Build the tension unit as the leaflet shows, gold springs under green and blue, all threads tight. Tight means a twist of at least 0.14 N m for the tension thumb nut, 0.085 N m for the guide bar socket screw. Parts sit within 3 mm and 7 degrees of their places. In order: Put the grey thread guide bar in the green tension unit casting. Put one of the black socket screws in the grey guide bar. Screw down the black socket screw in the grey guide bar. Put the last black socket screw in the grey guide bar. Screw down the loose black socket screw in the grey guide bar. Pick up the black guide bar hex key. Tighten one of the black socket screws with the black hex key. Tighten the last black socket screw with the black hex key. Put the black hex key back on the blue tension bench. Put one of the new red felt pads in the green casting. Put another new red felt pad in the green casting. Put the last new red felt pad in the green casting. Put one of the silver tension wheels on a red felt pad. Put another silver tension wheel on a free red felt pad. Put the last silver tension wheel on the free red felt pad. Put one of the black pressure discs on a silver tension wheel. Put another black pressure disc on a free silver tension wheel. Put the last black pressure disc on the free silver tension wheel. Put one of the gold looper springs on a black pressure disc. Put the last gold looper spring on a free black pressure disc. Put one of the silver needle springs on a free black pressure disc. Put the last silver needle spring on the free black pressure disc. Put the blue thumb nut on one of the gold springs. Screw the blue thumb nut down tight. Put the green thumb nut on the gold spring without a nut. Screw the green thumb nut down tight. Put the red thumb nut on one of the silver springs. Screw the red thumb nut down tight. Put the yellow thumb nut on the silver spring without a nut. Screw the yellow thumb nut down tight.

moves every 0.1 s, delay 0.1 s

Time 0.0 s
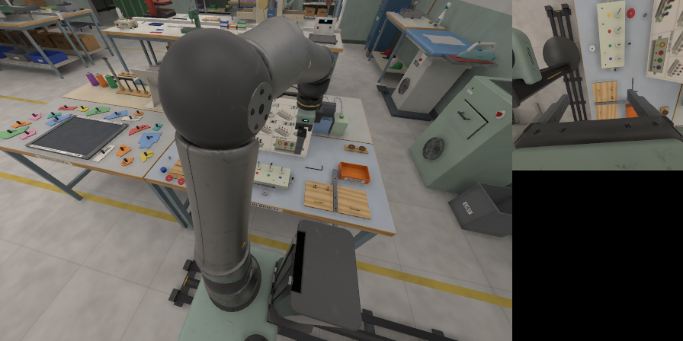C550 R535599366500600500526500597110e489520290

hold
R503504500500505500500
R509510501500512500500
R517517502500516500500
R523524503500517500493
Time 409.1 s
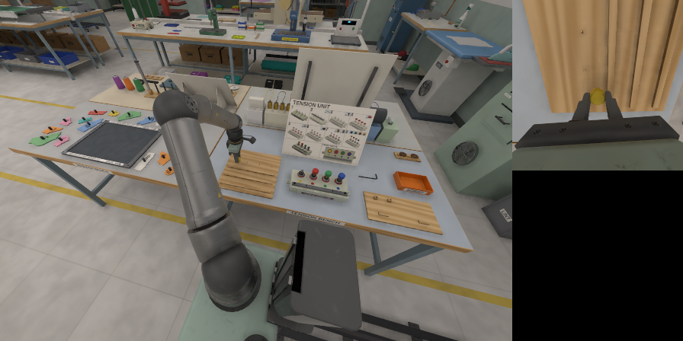C550 R476671413500600500483500401027e450559345

R547484485500488500500
R548487485500486500500
R549489485500485500500
R549490485499484500500
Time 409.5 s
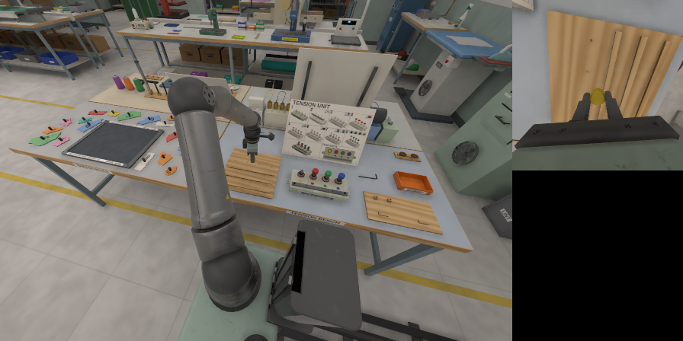C550 R497664406500600500502500400027e462551343

R549490485500484500500
R549491485500483500500
R549491485500483500500
R549491485500484500500
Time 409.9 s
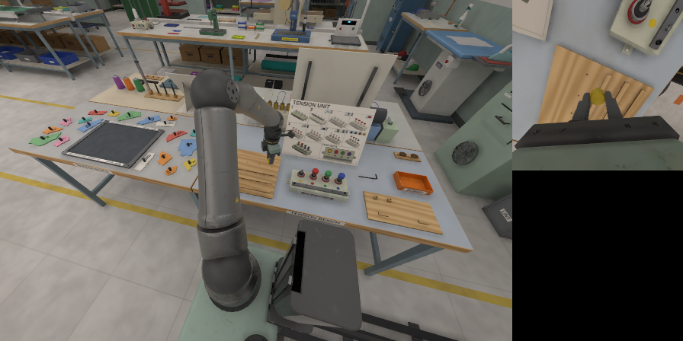C550 R519660399499600500528500404027e476546341

R549491485500485499500
R549492485500486499500
R548494485500487500500
R545497486500489500500
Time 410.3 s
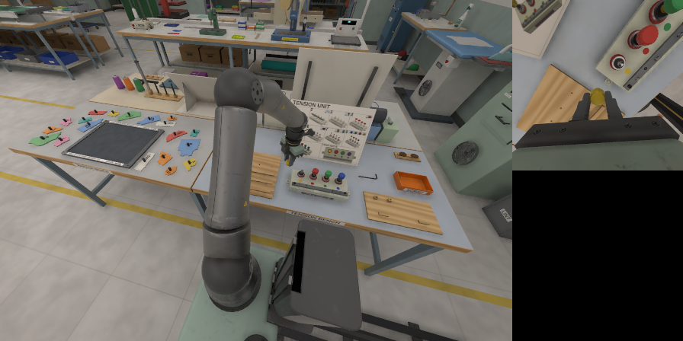C550 R537657393500600500546500411027e489544339

R539501488500490500500
R526507493500492499500
R513510497500494499500
R504507499
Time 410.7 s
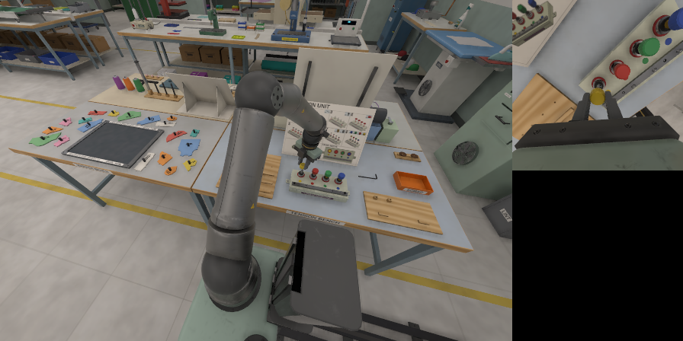C550 R554657388500600500559500420027e499546339

hold
hold
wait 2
R499501500
R499502500
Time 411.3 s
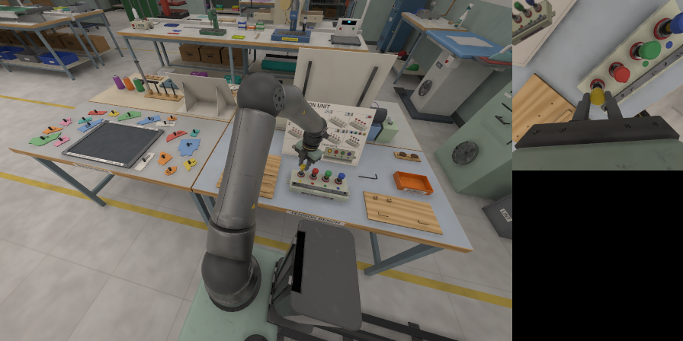C550 R555659388500600500562500421027e500547339

R499504500
R500505500
R500505499
R500504499
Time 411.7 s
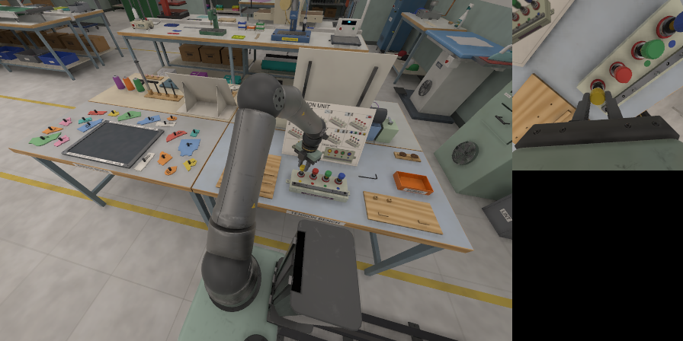C550 R555661388500600500561500421027e500548340

R500502500
R500501500
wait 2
R500501500500523501500
R500501500500546501500
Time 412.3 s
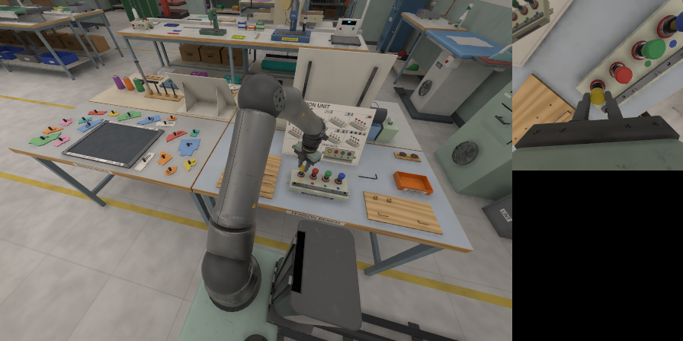C550 R555661388500600500561500421027e501548340

R500501500500554500500
R500501500500554500500
R500501500500555500500
R500501499500555500500
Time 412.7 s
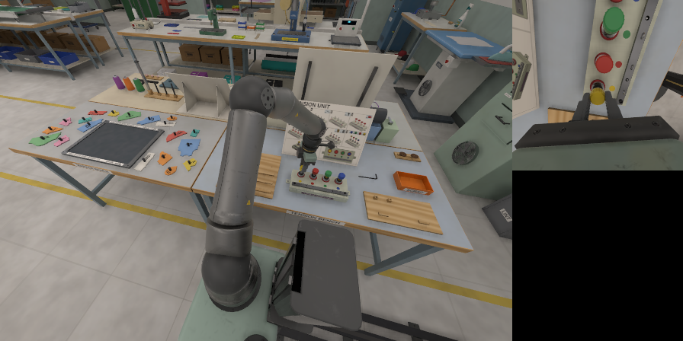C550 R555661388500600500492500400027e495551344

R500502499500555500500
R500502499500555500500
R500502499499555500500
R500502499499555500500
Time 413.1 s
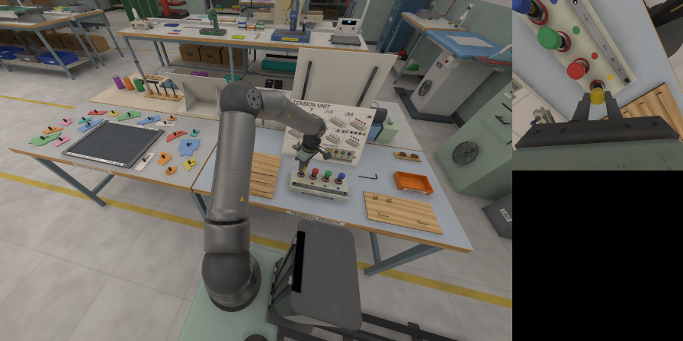C550 R555662388500600501421500439027e488555349

R500502499500555500500
R499502498500556500500
R499502498499555501500
R499502498499551501500
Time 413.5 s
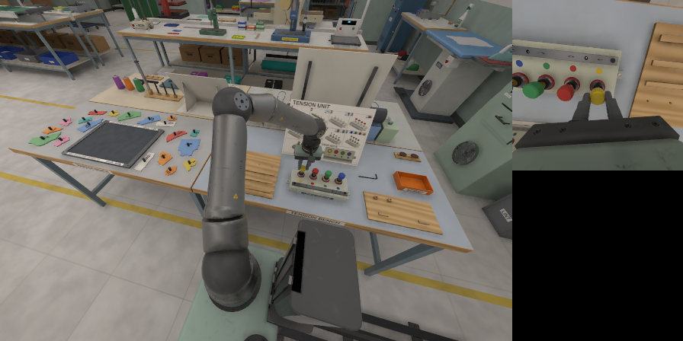C550 R555662388500600501402500518027e482561353

R499502499499532500500
R499502499499512500500
hold
hold
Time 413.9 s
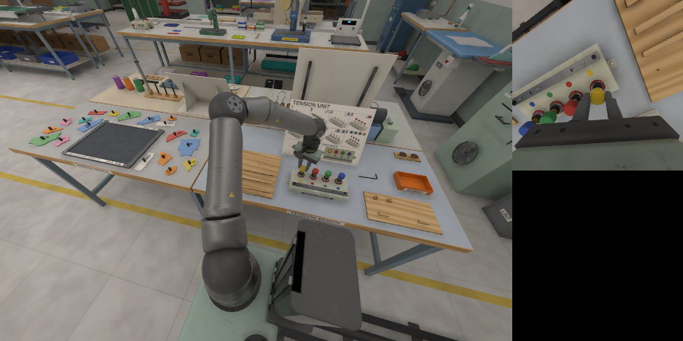C550 R555662388500600500421500561027e479565356

R500500500500500500500
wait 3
R500500500500500500515
R500500500500500500506
hold
hold
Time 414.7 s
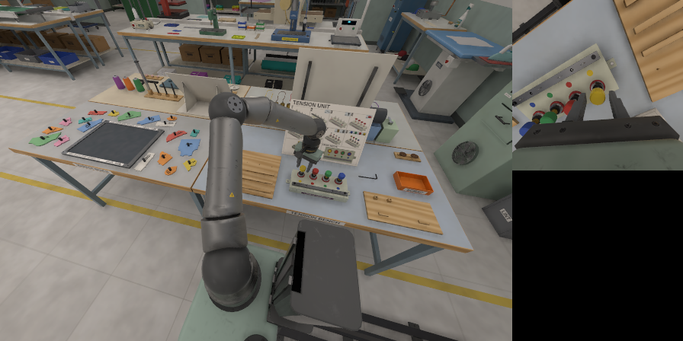C550 R555662388500600500422500562042e479565356

hold
R499503500
R499507500500498501500
R499506500499481501500
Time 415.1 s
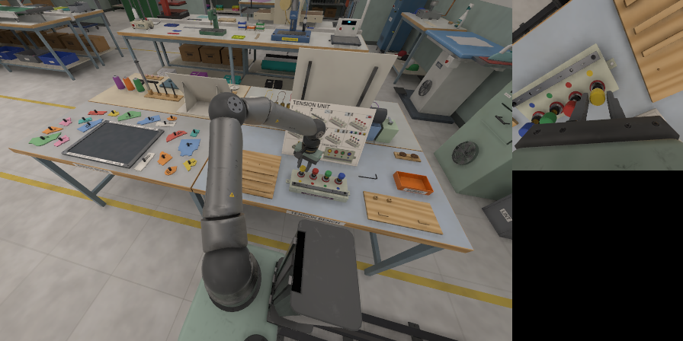C550 R555662388500600500421500562033e479565356

R500502500500460500500
R500500500500448500500
R500500499500445500500
R500500500501445500500
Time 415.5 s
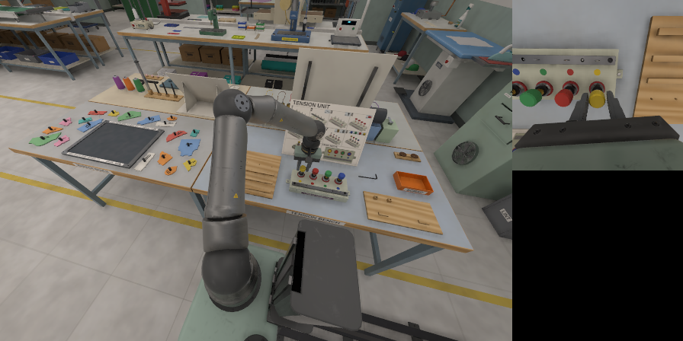C550 R555664388500600500401500516033e483562354

R500499500501446500500
R500499500500446500500
R500500500500446500500
R500500500500445500500
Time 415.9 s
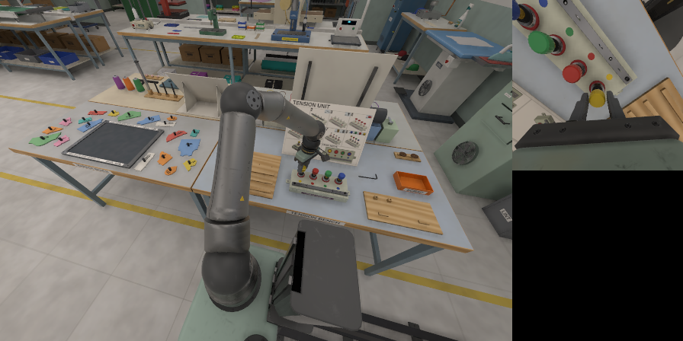C550 R555664388500600500429500430033e489556349

R500500500500445500500
R500499500500446500500
R500500499500446500500
R500500500500445500500
